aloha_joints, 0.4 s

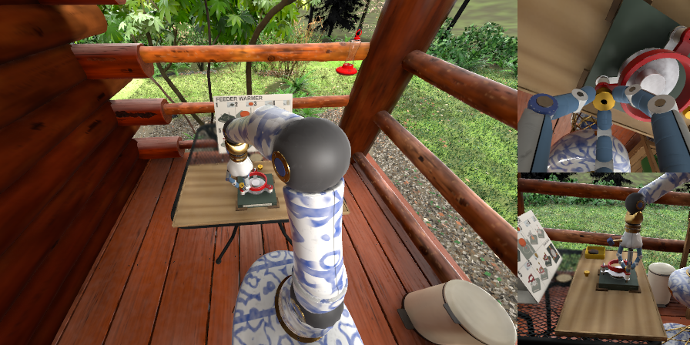R joints -21 15 -4 106 1 59 116, 461 123 843, 1 0 -100, -17 -99 0, 21, tips 0 -19 147, 16 10 147, -15 10 146. Torso joints 353. Camera 19 136 1378, 67 -12 -73, -18 -98 0
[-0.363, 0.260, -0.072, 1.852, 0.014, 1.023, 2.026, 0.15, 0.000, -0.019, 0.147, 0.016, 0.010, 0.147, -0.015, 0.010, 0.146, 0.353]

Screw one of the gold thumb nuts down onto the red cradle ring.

[-0.314, 0.258, -0.012, 1.848, -0.009, 1.028, 1.617, 0.19, 0.000, -0.021, 0.147, 0.018, 0.012, 0.147, -0.020, 0.011, 0.146, 0.353]
